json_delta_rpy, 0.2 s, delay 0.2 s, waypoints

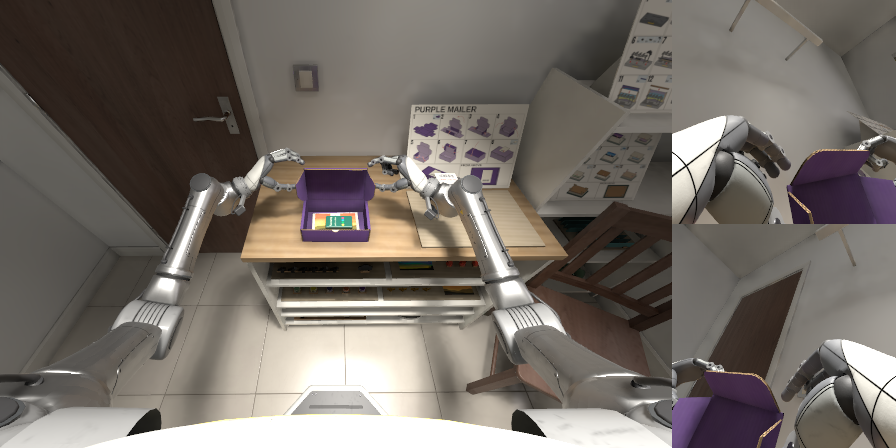R 712 -115 1009, 34 84 -42, 40 27 87, 34, tips 13 15 134, 16 84 135, 7 47 79, -11 44 70. L 718 121 1007, 29 -86 -41, -48 24 -84, 61, tips 12 -13 134, 25 -89 135, 7 -90 135, -11 -90 131. Base. Head 0 50. Camera 133 0 1472, 64 0 -77, 0 -100 0

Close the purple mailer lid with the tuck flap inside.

{"right": {"position": {"x": -16.0, "y": 26.2, "z": -8.3}, "rotation": {"roll": -0.2, "pitch": 0.4, "yaw": -0.2}, "grip": 0.36, "thumb": {"thumb_x": 0.0, "thumb_y": -1.0, "thumb_z": 0.0}, "index": {"index_x": 0.0, "index_y": 1.7, "index_z": 0.3}, "middle": {"middle_x": 0.2, "middle_y": 0.0, "middle_z": 1.1}, "ring": {"ring_x": 0.8, "ring_y": 0.0, "ring_z": 1.0}}, "left": {"position": {"x": -15.8, "y": -24.9, "z": -7.9}, "rotation": {"roll": 0.1, "pitch": 0.3, "yaw": 0.2}, "grip": 0.29, "thumb": {"thumb_x": 2.2, "thumb_y": -27.1, "thumb_z": -5.0}, "index": {"index_x": -1.0, "index_y": 14.7, "index_z": -2.0}, "middle": {"middle_x": 0.0, "middle_y": 8.3, "middle_z": -2.0}, "ring": {"ring_x": 0.0, "ring_y": 3.0, "ring_z": 0.0}}, "base": {"forward": 0.0, "left": 0.1, "turn_left": 0.0}, "head": {"pan": 0.1, "tilt": -0.1}}
